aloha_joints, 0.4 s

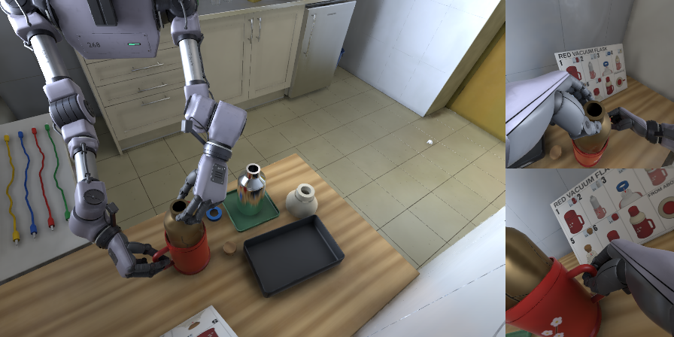R joints 49 -18 35 51 -36 4, 712 115 87, 3 91 -42, 100 -4 -1, 0, tips 15 45 122, 21 52 125, 5 47 124, -12 43 56, -28 40 51. L joints 42 4 91 30 -88 28, 673 184 257, 5 -61 -79, -100 -9 0, 35, tips 15 -20 124, 23 -71 125, 5 -70 125, -11 -40 60, -27 -38 55. Torso joints 381. Base. Camera 1031 241 776, -65 18 -74, 19 98 7
[0.741, 0.071, 1.591, 0.523, -1.538, 0.492, 0.37, 0.015, -0.020, 0.124, 0.023, -0.071, 0.125, 0.005, -0.070, 0.125, -0.011, -0.040, 0.060, -0.027, -0.038, 0.055, 0.849, -0.311, 0.607, 0.890, -0.627, 0.075, 0.00, 0.015, 0.045, 0.122, 0.021, 0.052, 0.125, 0.005, 0.047, 0.124, -0.012, 0.043, 0.056, -0.028, 0.040, 0.051, 0.381, 0.000, 0.000, 0.000]

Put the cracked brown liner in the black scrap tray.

[0.893, 0.073, 1.607, 0.530, -1.690, 0.566, 0.21, 0.016, -0.034, 0.122, 0.022, -0.063, 0.123, 0.005, -0.063, 0.123, -0.011, -0.041, 0.057, -0.027, -0.039, 0.053, 0.852, -0.311, 0.602, 0.894, -0.626, 0.072, 0.00, 0.018, 0.067, 0.112, 0.020, 0.039, 0.119, 0.005, 0.037, 0.118, -0.012, 0.042, 0.056, -0.027, 0.040, 0.051, 0.381, 0.000, 0.000, 0.000]
